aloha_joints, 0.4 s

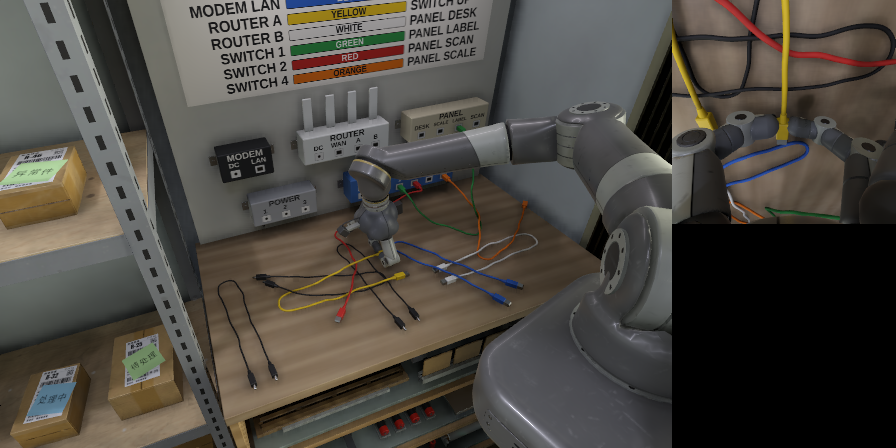R joints 55 93 75 99 -132 95 31, 623 -92 15, 6 -15 -99, 98 -20 9, 8, tips 0 -17 157, 30 121 160, 0 14 158, -30 117 163. Torso joints 885. Base. Camera 2 438 711, 68 -44 -59, -56 -82 -4
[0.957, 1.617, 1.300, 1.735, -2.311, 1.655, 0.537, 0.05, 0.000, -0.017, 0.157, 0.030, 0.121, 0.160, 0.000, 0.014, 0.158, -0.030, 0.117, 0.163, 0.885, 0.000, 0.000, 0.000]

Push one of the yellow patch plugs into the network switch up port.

[0.967, 1.558, 1.345, 1.762, -2.267, 1.701, 0.513, 0.00, 0.000, 0.001, 0.146, 0.030, 0.108, 0.169, 0.000, -0.016, 0.138, -0.030, 0.109, 0.170, 0.882, 0.000, 0.000, 0.000]
